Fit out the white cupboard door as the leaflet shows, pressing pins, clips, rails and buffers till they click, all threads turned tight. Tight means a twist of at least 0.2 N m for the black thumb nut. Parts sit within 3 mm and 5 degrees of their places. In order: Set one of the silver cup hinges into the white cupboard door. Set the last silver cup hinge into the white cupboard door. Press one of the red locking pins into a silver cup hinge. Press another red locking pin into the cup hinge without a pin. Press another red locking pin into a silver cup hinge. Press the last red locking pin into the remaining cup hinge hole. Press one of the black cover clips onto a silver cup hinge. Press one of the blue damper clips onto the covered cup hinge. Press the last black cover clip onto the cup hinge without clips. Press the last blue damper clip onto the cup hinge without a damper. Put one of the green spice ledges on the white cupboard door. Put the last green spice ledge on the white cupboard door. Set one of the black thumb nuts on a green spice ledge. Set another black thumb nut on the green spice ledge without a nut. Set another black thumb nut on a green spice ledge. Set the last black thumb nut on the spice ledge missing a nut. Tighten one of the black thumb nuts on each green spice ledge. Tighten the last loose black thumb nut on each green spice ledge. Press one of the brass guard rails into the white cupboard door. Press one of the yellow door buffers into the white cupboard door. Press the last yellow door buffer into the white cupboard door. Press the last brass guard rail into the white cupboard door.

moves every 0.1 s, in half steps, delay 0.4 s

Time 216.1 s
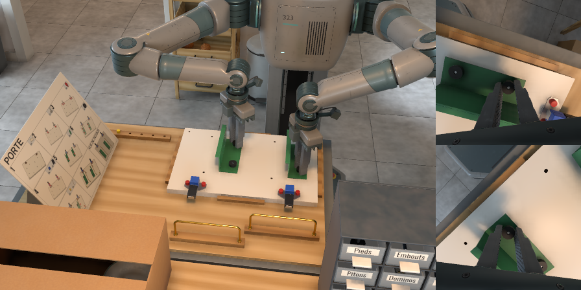C539 R515768582500600500534500406025e433697603 L563768550500600500511500401023e642668551

R502496501498646499500 L504498501501646498500e503516497
R502496501500646500500 L504498501501646498500
R502496501500646500500e500504500 L504498501501646498500
R502496501500644500500 L504498501501644498500
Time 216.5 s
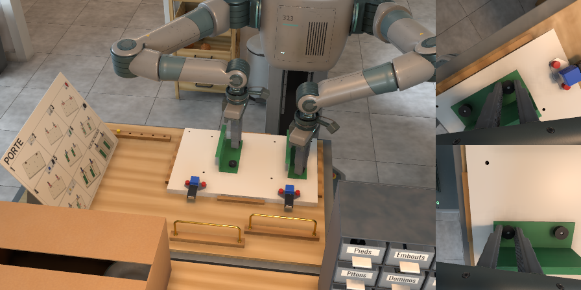C539 R515768582500600500454500411025e433698603 L563768550500600500434500425023e643671551

R502496501500628500500 L504498501501628498500e501510498
R502496501500608500500 L504498501500608500500
R502496501500584500500 L504498501500588500500
R502496501500566500500 L503498503500570500500
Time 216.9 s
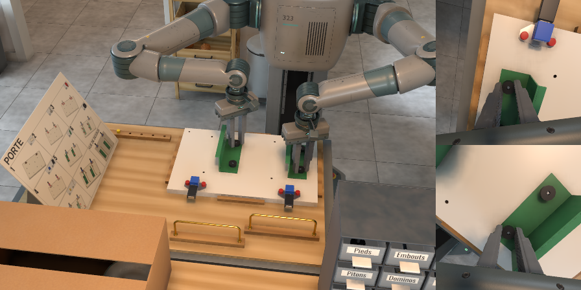C539 R515768582500600500403500474025e433699604 L563768550500600500400500498023e644673550

R502496501500542500500 L504498501500548500500
hold
hold
hold
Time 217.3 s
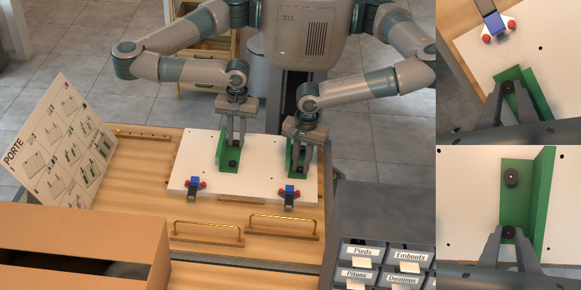C539 R515768582500600500406500534025e433701604 L563768550500600500415500553023e644674550

hold
R502496501499524502500
R502496501499546502500
R502496501499558502500
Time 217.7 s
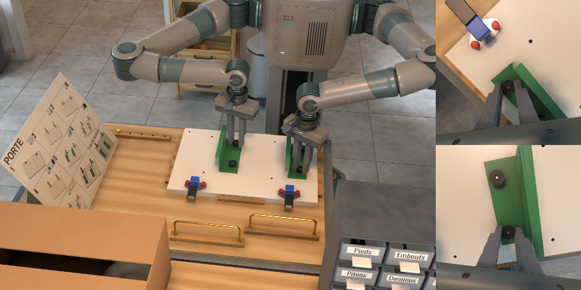C539 R515768582500600500411500546025e433701604 L563768550500600500424500565024e645675550

R502496501500554500500e500500500
R502496501500536500500
hold
hold
